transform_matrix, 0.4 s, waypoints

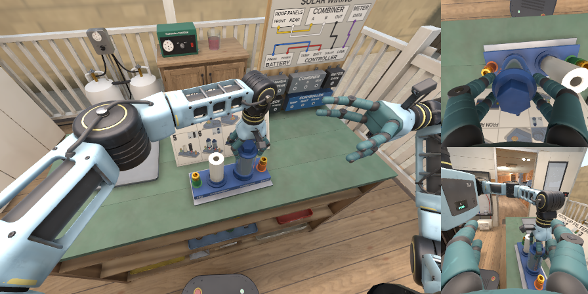R 390 -264 1235, -9 99 -7, 99 9 6, 112, tips 19 -66 131, 19 66 131, -19 66 131, -19 -66 131. L 490 -103 1045, 1 -1 -100, -15 99 -1, 58, tips 18 36 132, 19 -37 131, -19 -37 132, -19 37 131. Base. Camera 131 -4 1486, 65 -2 -76, -3 -100 0
right matrix: -0.064 0.994 -0.089 0.390 0.064 0.093 0.994 -0.264 0.996 0.058 -0.069 1.235; gripper: 0.112; thumb: 0.019 -0.066 0.131; index: 0.019 0.066 0.131; middle: -0.019 0.066 0.131; ring: -0.019 -0.066 0.131
left matrix: -0.988 -0.152 0.007 0.490 -0.152 0.988 -0.005 -0.103 -0.006 -0.006 -1.000 1.045; gripper: 0.058; thumb: 0.018 0.036 0.132; index: 0.019 -0.037 0.131; middle: -0.019 -0.037 0.132; ring: -0.019 0.037 0.131
base: 0.000 0.000 0.000

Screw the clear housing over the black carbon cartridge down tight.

right matrix: -0.064 0.994 -0.089 0.391 0.064 0.093 0.994 -0.264 0.996 0.058 -0.070 1.235
left matrix: -0.852 0.523 0.010 0.491 0.523 0.852 -0.010 -0.103 -0.013 -0.003 -1.000 1.045; gripper: 0.041; thumb: 0.018 0.025 0.129; index: 0.019 -0.019 0.128; middle: -0.019 -0.019 0.128; ring: -0.019 0.020 0.128
